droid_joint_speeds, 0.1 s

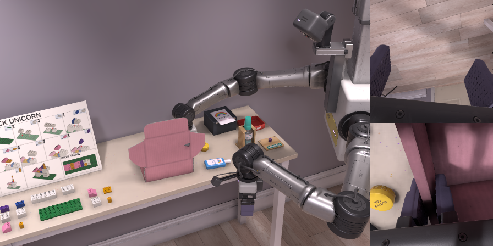R joints 81 13 -91 55 84 -83 -68, 666 -96 55, 0 0 -100, 94 35 0, 14. L joints 90 76 -81 115 94 -98 40, 429 406 215, 0 0 -100, 0 -100 0, 94. Torso joints 314. Base. Camera 506 1574 1281, 8 -83 -55, -100 -7 -4

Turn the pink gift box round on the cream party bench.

[-0.01, 0.00, 0.00, 0.00, -0.01, 0.02, 0.00, 0.90, 0.00, 0.00, 0.00, 0.00, 0.00, 0.00, 0.00, 0.00, 0.000, 0.000, 0.000, 0.00]
